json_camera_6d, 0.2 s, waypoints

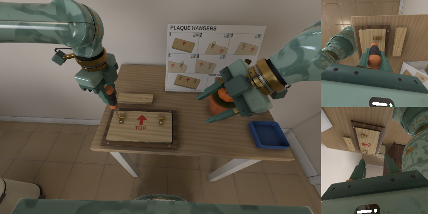R 120 2 347, -59 43 69, 24 90 -35, 56. L -164 -36 430, -1 59 81, 30 -77 56, 29. Base. Head 1 54. Camera 516, 0 -59 -80
{"right": {"position": [0.120, 0.002, 0.347], "rotation": [0.769, 0.042, 0.637, 0.243, 0.904, -0.352], "gripper": 0.056}, "left": {"position": [-0.164, -0.036, 0.430], "rotation": [-0.954, -0.250, 0.167, 0.301, -0.769, 0.563], "gripper": 0.029}, "base": [0.000, 0.000, 0.000], "head": [0.024, 0.935]}

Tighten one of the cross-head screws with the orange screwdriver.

{"right": {"position": [0.120, 0.002, 0.348], "rotation": [0.773, 0.034, 0.634, 0.250, 0.901, -0.353], "gripper": 0.056}, "left": {"position": [-0.167, -0.034, 0.432], "rotation": [-0.376, -0.753, 0.540, 0.927, -0.305, 0.219], "gripper": 0.000}, "base": [0.000, 0.000, 0.000], "head": [0.024, 0.935]}
